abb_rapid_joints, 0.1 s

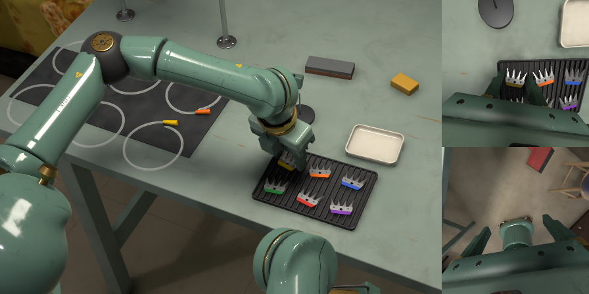R joints 141 28 -93 99 -104 118 -147, 535 -97 171, 0 0 -100, 0 -100 0, 110. L joints 131 51 -112 89 118 -94 101, 658 348 24, 16 11 -98, 59 -81 1, 47. Torso joints 86. Camera 418 -507 1062, 9 66 -74, 97 -24 -10
T_ROB_R: MoveAbsJ [140.9,27.7,-93.1,99.4,-104.3,117.5,-147.3], vmax, fine, tool0;
T_ROB_R: g_MoveTo 110.0;
T_ROB_L: MoveAbsJ [130.8,51.1,-111.6,89.1,118.1,-93.5,101.1], vmax, fine, tool0;
T_ROB_L: g_MoveTo 46.6;
Set_torso [86.0];

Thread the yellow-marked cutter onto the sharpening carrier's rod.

T_ROB_R: MoveAbsJ [140.9,27.7,-93.1,99.4,-104.3,117.6,-147.3], vmax, fine, tool0;
T_ROB_L: MoveAbsJ [130.8,51.0,-111.6,89.0,118.1,-93.5,101.0], vmax, fine, tool0;
T_ROB_L: g_MoveTo 32.6;
